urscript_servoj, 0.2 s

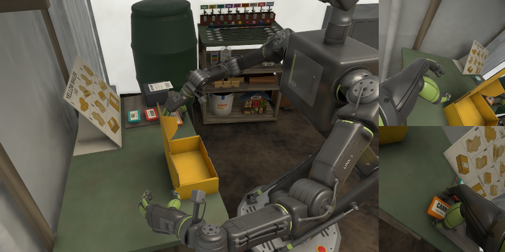R joints 33 48 -40 110 29 -77 31, 508 -276 801, 3 -20 -98, 99 13 0, 54, tips 15 12 125, 24 81 126, 6 81 125, -10 40 66, -22 39 59. L joints 46 27 -5 52 93 -74 3, 629 232 913, -10 -94 -34, -99 11 0, 50, tips 15 -15 124, 24 -79 125, 7 -79 125, -10 -40 66, -21 -39 60. Torso joints 360. Base. Camera 639 728 1504, -15 -79 -59, -98 22 -3
servoj([0.5809, 0.8409, -0.6928, 1.9268, 0.4982, -1.3451, 0.5481]) # right
rq_move(113) # right
set_thumb([0.015, 0.012, 0.125]) # right
set_index([0.024, 0.081, 0.126]) # right
set_middle([0.006, 0.081, 0.125]) # right
set_ring([-0.010, 0.040, 0.066]) # right
set_little([-0.022, 0.039, 0.059]) # right
servoj([0.8108, 0.4639, -0.0896, 0.9045, 1.6184, -1.2842, 0.0452]) # left
rq_move(123) # left
set_thumb([0.015, -0.015, 0.124]) # left
set_index([0.024, -0.079, 0.125]) # left
set_middle([0.007, -0.079, 0.125]) # left
set_ring([-0.010, -0.040, 0.066]) # left
set_little([-0.021, -0.039, 0.060]) # left
set_torso([0.360])
set_base([0.000, 0.000, 0.0000])

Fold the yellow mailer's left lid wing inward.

servoj([0.5761, 0.8374, -0.6960, 1.9210, 0.4911, -1.3374, 0.5498]) # right
rq_move(156) # right
set_thumb([0.015, 0.014, 0.125]) # right
set_index([0.024, 0.078, 0.126]) # right
set_middle([0.006, 0.078, 0.125]) # right
set_little([-0.021, 0.039, 0.059]) # right
servoj([0.8114, 0.4636, -0.0897, 0.9035, 1.6183, -1.2843, 0.0448]) # left
rq_move(121) # left
set_index([0.024, -0.079, 0.126]) # left
set_base([0.000, 0.000, 0.0001])
